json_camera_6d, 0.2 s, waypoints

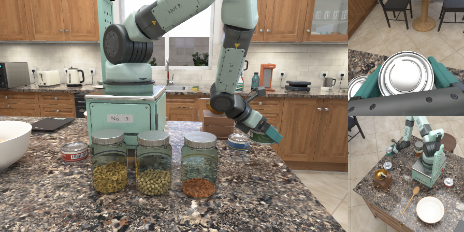R 312 59 764, 76 53 38, 30 23 -92, 87. Camera 1250, 1 -97 -24
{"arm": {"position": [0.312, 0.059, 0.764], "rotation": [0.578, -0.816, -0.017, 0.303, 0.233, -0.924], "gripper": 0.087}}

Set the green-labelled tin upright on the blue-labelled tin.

{"arm": {"position": [0.315, 0.049, 0.778], "rotation": [0.543, -0.837, 0.065, 0.450, 0.225, -0.864], "gripper": 0.077}}
